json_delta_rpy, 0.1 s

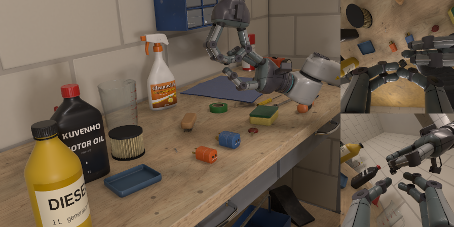R 580 83 1117, 47 78 42, 22 -56 80, 17, tips 0 -20 145, 12 21 146, -12 8 144. L 562 125 1127, -1 27 -96, -48 -85 -23, 0, tips 0 7 129, 12 -5 130, -12 -4 129. Camera 65 831 1298, 67 -68 -31, -73 -68 -9

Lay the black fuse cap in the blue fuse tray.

{"right": {"position": {"x": -2.7, "y": -3.8, "z": -2.1}, "grip": 0.23, "index": {"index_x": 0.0, "index_y": -1.0, "index_z": -0.1}}, "left": {"position": {"x": 1.4, "y": 18.6, "z": -4.7}, "rotation": {"roll": -0.9, "pitch": 0.0, "yaw": 0.2}}}
